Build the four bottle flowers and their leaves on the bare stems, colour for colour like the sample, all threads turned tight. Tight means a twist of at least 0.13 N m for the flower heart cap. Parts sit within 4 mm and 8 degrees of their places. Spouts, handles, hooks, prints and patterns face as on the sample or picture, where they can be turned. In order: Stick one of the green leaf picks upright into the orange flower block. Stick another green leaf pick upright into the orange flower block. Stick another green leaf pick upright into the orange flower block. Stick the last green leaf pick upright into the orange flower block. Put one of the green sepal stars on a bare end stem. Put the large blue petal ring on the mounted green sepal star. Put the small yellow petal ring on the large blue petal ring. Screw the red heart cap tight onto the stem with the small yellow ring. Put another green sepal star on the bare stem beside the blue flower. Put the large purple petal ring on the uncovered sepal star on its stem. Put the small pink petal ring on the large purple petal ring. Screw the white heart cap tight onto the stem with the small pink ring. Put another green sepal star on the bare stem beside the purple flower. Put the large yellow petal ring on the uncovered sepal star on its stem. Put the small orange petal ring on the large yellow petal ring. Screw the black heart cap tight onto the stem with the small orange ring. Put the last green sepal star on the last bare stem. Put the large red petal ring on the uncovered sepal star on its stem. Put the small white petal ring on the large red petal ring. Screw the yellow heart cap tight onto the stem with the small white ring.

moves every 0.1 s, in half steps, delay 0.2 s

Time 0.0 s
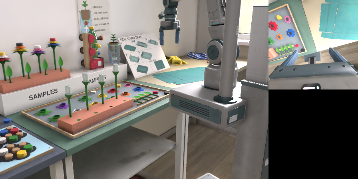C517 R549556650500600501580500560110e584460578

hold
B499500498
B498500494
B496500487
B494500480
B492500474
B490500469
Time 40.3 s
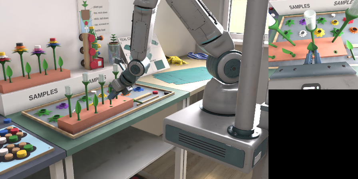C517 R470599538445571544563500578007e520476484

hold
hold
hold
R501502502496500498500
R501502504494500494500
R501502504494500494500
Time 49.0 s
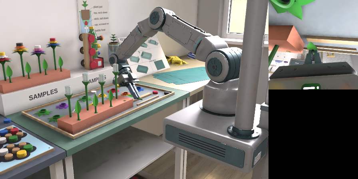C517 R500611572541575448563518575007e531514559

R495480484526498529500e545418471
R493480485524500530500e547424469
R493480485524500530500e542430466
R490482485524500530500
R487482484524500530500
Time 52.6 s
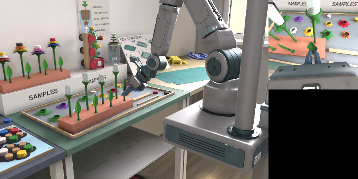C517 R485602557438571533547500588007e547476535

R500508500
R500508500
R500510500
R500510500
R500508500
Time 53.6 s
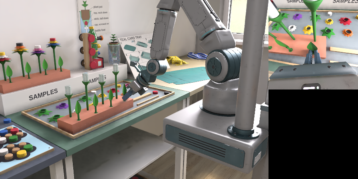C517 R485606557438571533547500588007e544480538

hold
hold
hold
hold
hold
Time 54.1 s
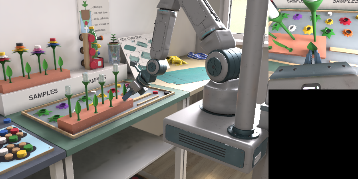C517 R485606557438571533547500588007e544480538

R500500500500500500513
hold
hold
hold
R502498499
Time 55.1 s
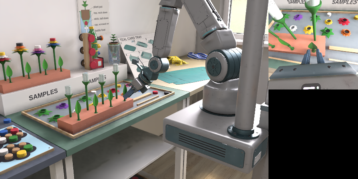C517 R488602555439572533547500588020e548475533

R509438492483506473500
R506434494480508470500
R504434495480508470500
R501432494479508471500
R501432497479508471500
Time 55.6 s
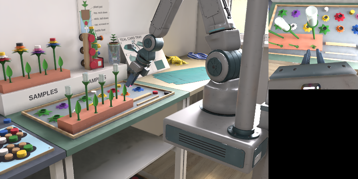C517 R490585553459588524553501585020e558462511

R502434499480508470500
R502434499479508468500
R502434499479508468500
R501438497481506472500
R502450499485506477500
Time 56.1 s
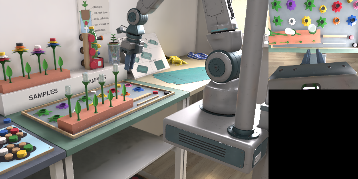C517 R490566553487599508560501580020e558461505

R502466499489504483500
R500484500
hold
hold
hold
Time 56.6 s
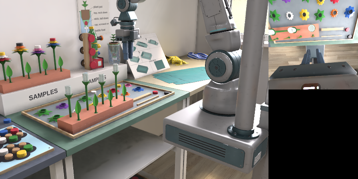C517 R490558552499600500562500578020e556462507

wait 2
B505500500
B518500500
B534500500
B546500500
B548500501
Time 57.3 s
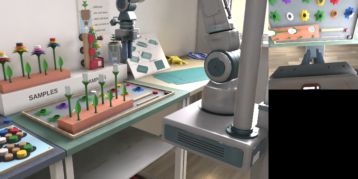C517 R487558555499600501562500578020e551461512

B540500501
B526500501
hold
hold
hold
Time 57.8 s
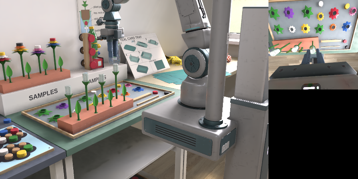C517 R471559570500600500562500578020e537462524

hold
hold
hold
R499508510500496500525
R496522524500490500500
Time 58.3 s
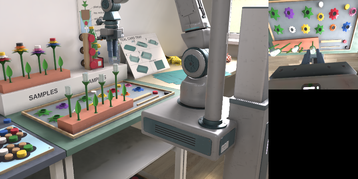C517 R472558569499600500562500578020e538462524

R493544540500482500500
R489562550500476500500
R490578554500472500500
R492586550500470500500
R492590543500470500500
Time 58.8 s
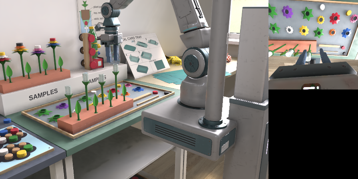C517 R470569578500600500549500587045e531467535

R492590539500472500500
R494594530500472500500
R496596524501470502500
R498590516501472502500
R498582508500476500500
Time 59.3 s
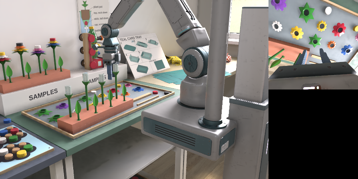C517 R468595589500600499523500597045e521480551

R498562504500484500500
R499540503
R502520499
R502510499
R500504500
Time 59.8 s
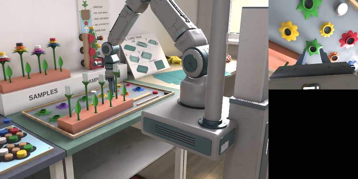C517 R468612591500600500508500600045e517488558

R500502500
hold
hold
R500500500
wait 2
R502516499
R502530499
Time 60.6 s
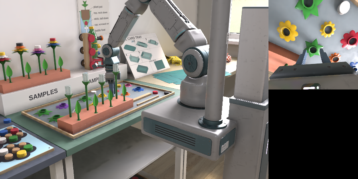C517 R468613591500600500508500600045e516489558

R500522500
R500506500
hold
R500500500502500499486
R500500500
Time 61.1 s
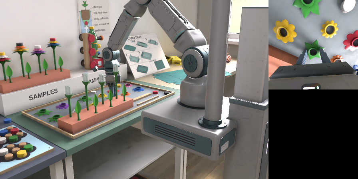C517 R468617590500600500508500600045e515491560

hold
hold
R500498500
R500486500
R500468500
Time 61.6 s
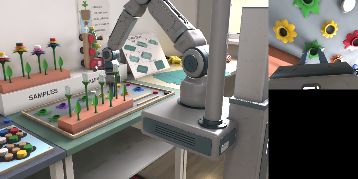C517 R468617590501600500508500600033e514491559

R502446499500508500500
R502426499500518500500
R501412497500524500500
R501404494500526500500
R502400489500528500500
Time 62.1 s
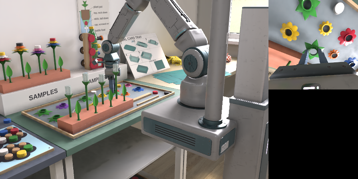C517 R468604590500600500517499599033e520482552

R503400486500530500500
R504400481500530500500
R505402475500528500500
R510406467500528500500
R512412459499528498500
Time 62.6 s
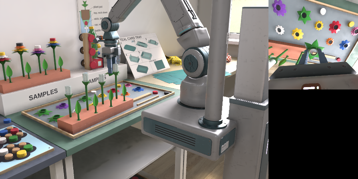C517 R469576586500600501543499590033e529469538

R513424444499528498500
R517440431500528500500
R519476430500528500500
R516510440500524500500
R508530464499514498500
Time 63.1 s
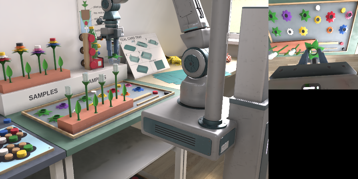C517 R473556572500600501566500575033e538461522

R505530485499506498500
R502522496
R500514500
R500508500
R500504500
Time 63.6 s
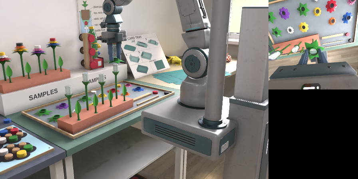C517 R475562565501600500573499568033e538461521

hold
hold
R500500500
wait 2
R500508500
R501516502499500503500
R499518503
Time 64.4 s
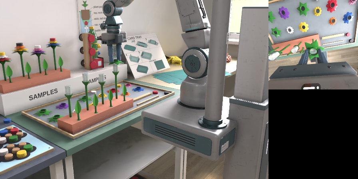C517 R475563565501600500573499569033e538461522

R501518502
R500528500
R500536500
R500534500
R500526500
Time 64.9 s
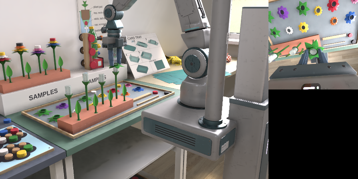C517 R475570565499600500573500569033e535462524

R502516499
hold
R500500500
hold
hold
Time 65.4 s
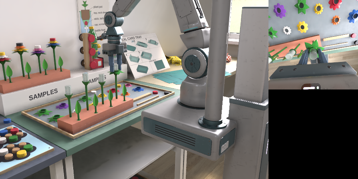C517 R475575565499600500573500569033e534463526

hold
R500500500500500500512
hold
hold
hold
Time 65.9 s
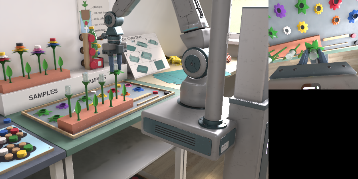C517 R475575565499600500573500569045e534463526

hold
R500490500
R500474500
R499458503
R498448508
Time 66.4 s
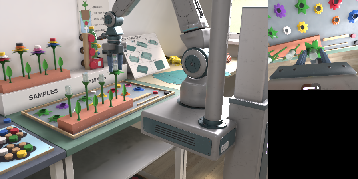C517 R475573565499600500573500569045e535463525

R497460533500502500500
R502486561
R514514579499502498500
R530530586500504500500
R542540583
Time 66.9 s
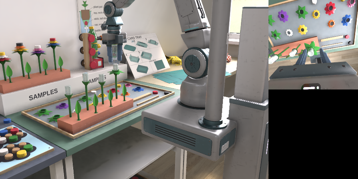C517 R475565574500600500573500568045e535463528

R548544581500502500500
R549548578500502500500
R549550575500504500500e504524557
R550552573
R550554573500504500500
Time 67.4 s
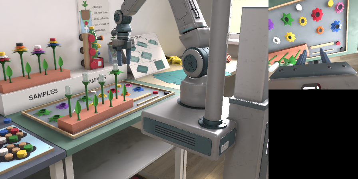C517 R488578599500600500575501566045e534469542

R545556573
R544558571502502499500
R538562573503502501500
R531566570501504502500
R520568568
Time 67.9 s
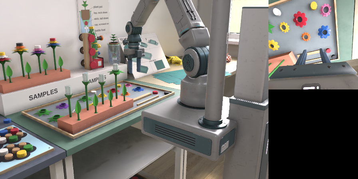C517 R500592617500600500577500564045e534480559

R505570563500502500500
R494562547502502499500
R495548525
R497528507
R498514501
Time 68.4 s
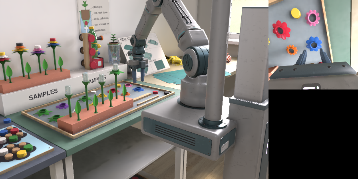C517 R502610633500600500579500562045e532495573

R500506500
R500502500
hold
hold
hold
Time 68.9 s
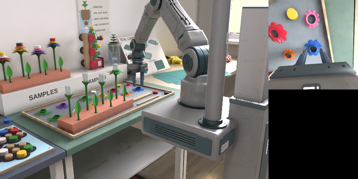C517 R502613633500600500579500562045e531496574

R498518501
R498534501
R498528501
hold
hold
R500500500500500500486
